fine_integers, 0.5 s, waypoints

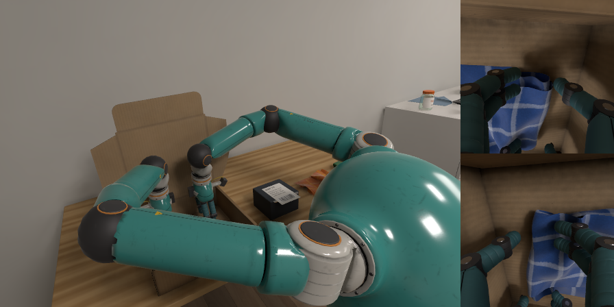R 525 45 839, 16 -8 -98, -88 43 -18, 40, tips 0 -29 145, 12 29 146, -12 28 146. L 586 163 838, 15 -8 -99, 88 -44 17, 40, tips 0 29 145, 12 -27 146, -12 -28 147. Base. Camera -6 556 1362, 57 -73 -39, -81 -58 -9
52511,4530,83893,-16085,25818,-2322,4030,0,-2909,14545,1151,2854,14636,-1152,2807,14634,58564,16308,83760,25482,15682,1333,3953,0,2877,14516,1152,-2735,14629,-1151,-2836,14657,0,0,0

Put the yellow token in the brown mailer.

49719,4877,94541,-16496,25619,-2255,4065,0,-2969,14517,1152,2869,14637,-1152,2901,14652,56663,18134,94251,25421,15657,1362,3954,0,2872,14510,1151,-2796,14613,-1152,-2863,14673,1,4,0
